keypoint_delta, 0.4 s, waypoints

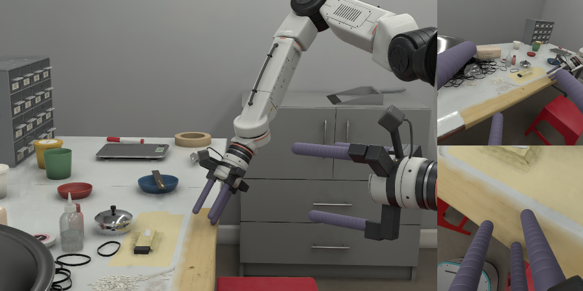R -25 512 1401, -45 76 -46, -88 -32 34, 44. L 147 246 861, -77 7 64, 58 -34 74, 116. Camera 544, 0 24 97, 100 0 0

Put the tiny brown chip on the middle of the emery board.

R503492503504502499496499502 L500500500
